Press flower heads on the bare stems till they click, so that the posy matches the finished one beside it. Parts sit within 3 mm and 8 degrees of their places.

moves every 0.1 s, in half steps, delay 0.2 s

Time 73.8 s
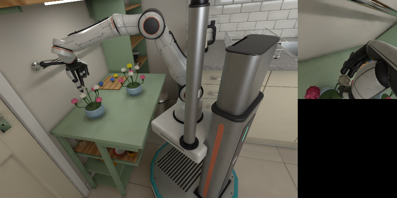C536 R385606449501600498465502594032t520537677i534589679m509591678r486561580l469559572e503527415

R519464529t501495500i500509500m500507500r500497504l501498504
R528466553500498500500t501490500i500514500m500511500r500496505l500498504
R534476572t500488500i500515500m500514500r500498508l501498508
R536494586501498501500t500493500r500499505l501498506
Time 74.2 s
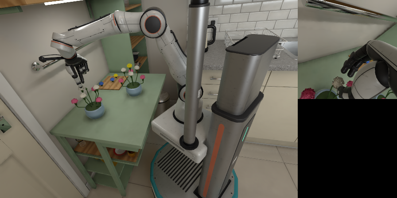C536 R387599453501600498465502594041t521534677i534596678m509596678r486559582l469558574e507525417

R535506593501496501500r500500504l500500504
R533514597501496501500r500500503l500500502
R530520597501496501500r500500503l500500503
R528526597504494502500r500500503
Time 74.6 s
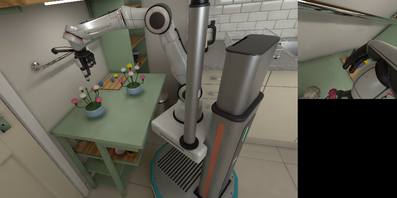C536 R394599472501600498463502593062t521525677i534608678m509608678r486557589l469556581e511524421

R525530594504494502500r500500503l501500502
R525530594504494502500l501500501
R523532596503494503500
R522534594503494503500
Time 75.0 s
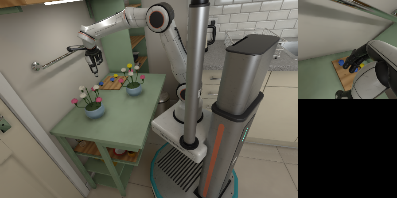C536 R400605494501600499458501591062t521525677i534608678m509608678r486557593l470556584e511524427

R519536594504494502500
R518536593504494502500
R519538594503494503500
R518538595503494503500
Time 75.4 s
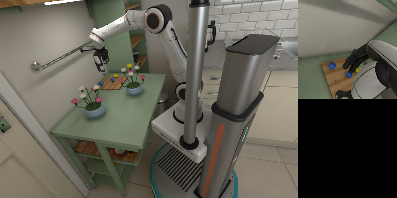C536 R404613515500600500453500588062t521525677i534608678m509608678r486557593l470556584e509527435

R516538594504496502500
R514540591504496502500
R514544591503496503500
R512546587503498503500
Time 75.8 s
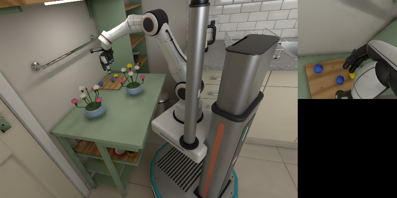C536 R407621535500600501450499586062t521525677i534608678m509608678r486557593l470556584e504533446

R511542577
R509540563
R507536551
R506532538
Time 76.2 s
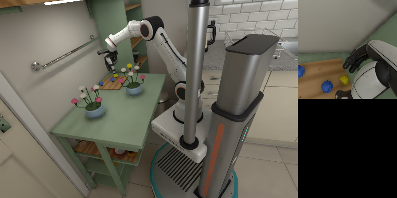C536 R409631553499600501448499585062t521525677i534608678m509608678r486557593l470556584e501541457

R503524527
R502514514
R501508507
hold
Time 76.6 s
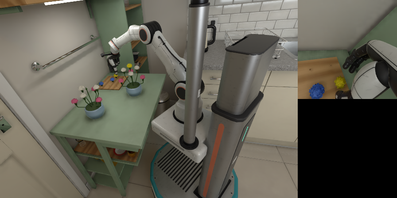C536 R410638561499600502448498585062t521525677i534608678m509608678r486557593l470556584e499546461

hold
hold
hold
hold
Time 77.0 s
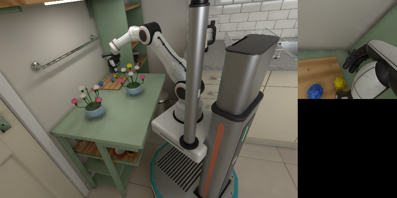C536 R410639562499600502448498585062t521525677i534608678m509608678r486557593l470556584e499546462

R503514500t500505500i500494500m500495500
R504530499
R504532499t500505500i500494500m500495500
R501520499t500505500i500493500m500495500
R501512499i500493500m500495500
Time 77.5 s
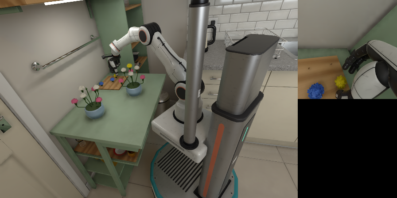C536 R410643562499600502448498585053t521529677i534603678m509604678r486557593l470556584e498547462

R501508499t500505500i500493500m500495500
Rt500505500i500493500m500495500
Rt500505500i500493500m500495500
Rt500505500i500493500m500495500
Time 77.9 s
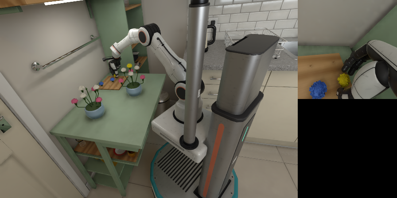C536 R410646562499600502448498585040t522534677i534594679m509598678r486557593l470556584e498548463

Rt500501499i500499499m500495500
Rm500495500
Rm500499500
Rt501512498i499491498m500497498r500500499l500500499
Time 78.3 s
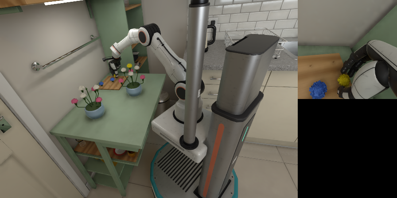C536 R410646562499600502448497585034t521536677i534591679m509592678r486557593l470556584e498548463

Rt501520496i498488498m500494497r500500496l500500496
Rt501521495i498488497m500492496l501501496
Rt502520495i498488497m500492497r500500496l501501496
Rt503520495r500500496l501501497
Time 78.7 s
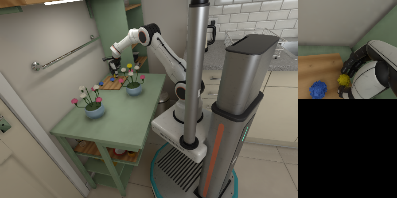C536 R410646562499600502448497585030t521539676i534589678m509591677r486557591l470556582e498548463

Rt503521495i498488496r500500496l501501497
Ri497487496m499491497r500501496l500501497
Rt503522494r500501496l500501497
R501496499t503523494r499501496l500501497
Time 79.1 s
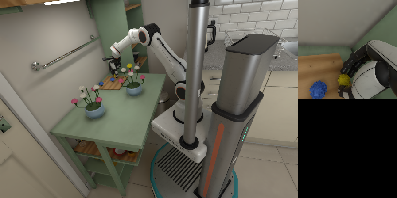C536 R410646562499600502448497585029t521539676i535589678m509590677r486557586l470557578e498548463

R503486500r499501496l500501497
R503474497t503524493i498486496m500491496l500501497
R502460482m500490496r500502498
R501454463500498500500t503525493l500500499
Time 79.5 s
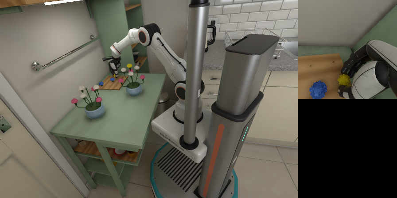C536 R410644562499600502448497585029t521539676i534589678m508590677r486559581l469559574e498547462

R496444446i498485495r500502499
R493442433500496500500t504527492i497484495m500489495
R487440419500492500500
R486442412499492499500
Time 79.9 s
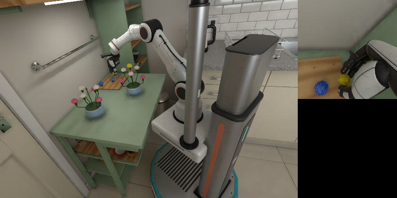C536 R410634553498600503447497585029t521539676i535589678m509590677r486561579l469559572e502539454

R484442406499490499500
R484444403499488499500
R487448403499488499500
R487452403497488500500
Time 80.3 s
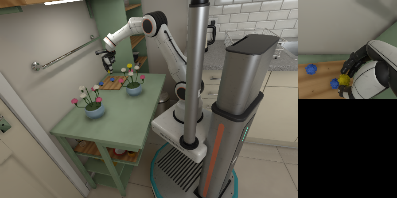C536 R406622534498600504442496581029t521539676i534589679m509590677r486561579l469559572e508530442

R487454400497486500500
R485454399496486498500
R487456398496486498500
R488460399497486500500
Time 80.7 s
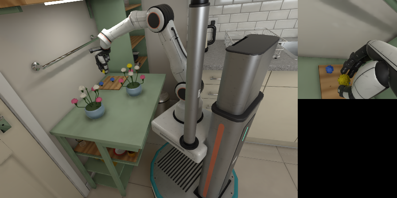C536 R403612513498600504434496575029t521539676i534589679m509590677r486561579l469559572e514524432

R488460396497486500500
R491462396497486500500
R493464395499486499500
R493466395499488499500
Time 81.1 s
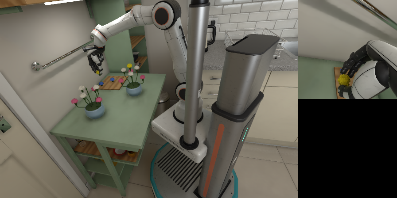C536 R400603491498600503427496568029t521539676i534589679m509590677r486561579l469559572e521521424

R491468394497490500500
R493472392497490500500
R495476398497490500500
R495480406
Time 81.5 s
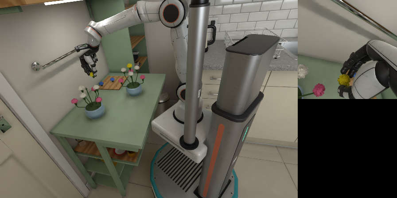C536 R399596468497600503422496562029t521539676i534589679m509590677r486561579l469559572e527519418

R497486418496496498500
R497490429
R498496448
R500500462497500500500
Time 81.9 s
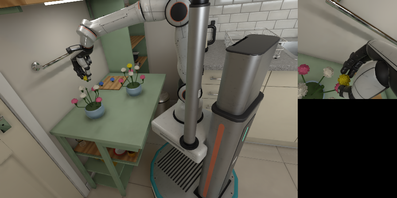C536 R398593449497600503419496559029t521539676i534589679m509590677r486561579l469559572e530518415

R501502477
R500500489497500500500
R502500496
R503500500497500500500
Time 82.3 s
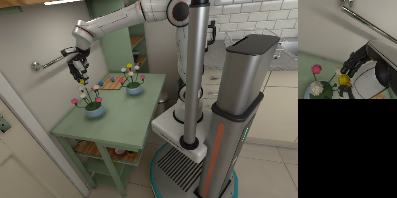C536 R397593442498600502419497559029t521539676i534589679m509590677r486561579l469559572e530518415

R503498500
hold
R503498500
R503504500499500499500
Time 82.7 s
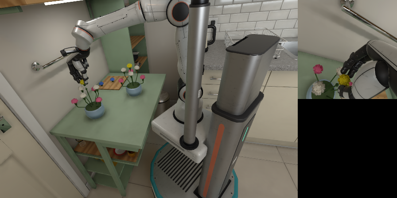C536 R397593441498600500419498559029t521539676i534589679m509590677r486561579l469559572e530518415

R504510502496500496500
R501514501
R501516501
R503516500
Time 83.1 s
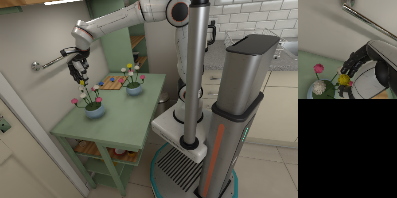C536 R397595441500600499419501559029t521539676i534589679m509590677r486561579l469559572e529519415

R504516502
R503516500
R503518500
R503522500501500499500
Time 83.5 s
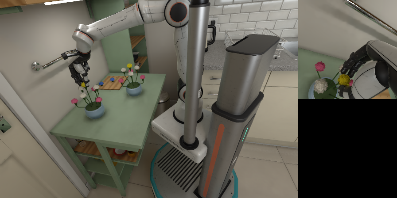C536 R397598441500600499419501559029t521539676i534589678m509590677r486561579l469559572e528519415

R503526500
R503516500
R504506502
R503498503
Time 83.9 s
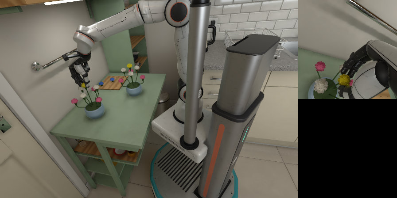C536 R397599441499600499419500559029t521539676i534589678m509590677r486561579l469559572e528519415

R501492501
R503492500
hold
hold
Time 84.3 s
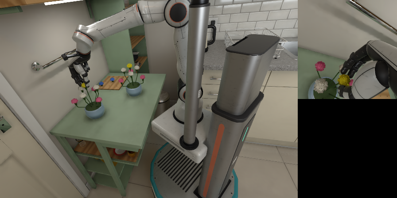C536 R397598441500600499419501559029t521539676i534589678m509589677r486561579l469559572e528519415

R503494500t502521494i498488496m500492497
Rt501507498i499496499m500497499
R501486501t500499500i500501500m500501500
R503476500t500499500i500501500m500501500
R512464492t500498500i500502500m500503500
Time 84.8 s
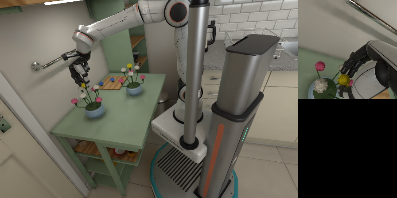C536 R397597441500600499419501559030t521538676i534589679m509590677r486561579l469559572e528519415

R522460482t500496500i500507500m500505500r500499502l500499502
R531456466t500491500i500512499m500511500r500499505l501498505
R540460449t501487500i500516500m500515501r500498505l502496506
R551468434t501486500i500516500m500516501r500498509l501498507
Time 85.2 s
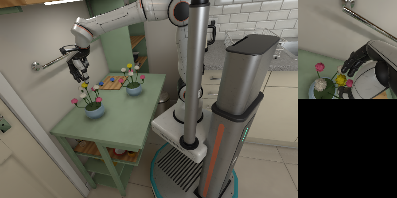C536 R401589437500600499419500559041t521534676i534596678m509596677r486560582l469558574e533518414

R556478431t500491500r500499506
R556490440t500496500r499501505l500500505
R547498454r500500503
R535500470
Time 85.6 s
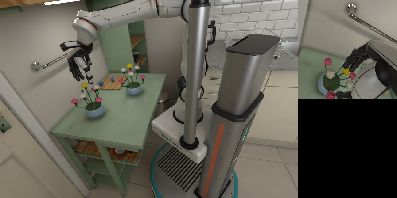C536 R412584423499600500419499559070t521521676i534612678m509612678r486558590l469556582e545517413

R523500484r500499502l501500501
R513502493r500499502l501500501
hold
hold
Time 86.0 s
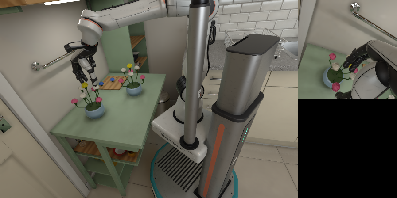C536 R417584419499600500419500559070t521520676i534612678m509612678r486557593l470555584e550518414

R501498501
hold
hold
hold
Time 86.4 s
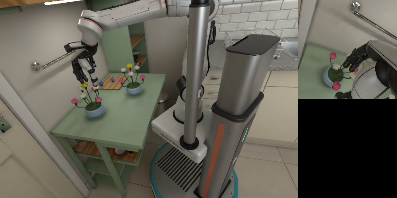C536 R417584419500600499419500559070t521520676i534612678m509612678r486557594l470555585e549518414

hold
hold
hold
hold
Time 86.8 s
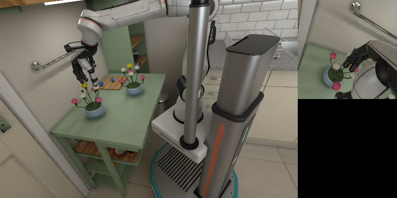C536 R417584419500600499419500559070t521520676i534612678m509612678r486557594l470555585e549518414

hold
hold
hold
hold
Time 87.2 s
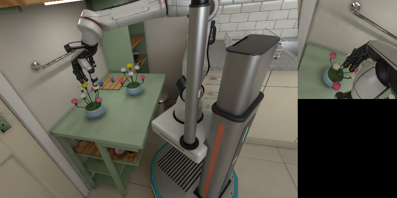C536 R417584419500600499419500559070t521520676i534612678m509612678r486557594l470555585e549518414

done
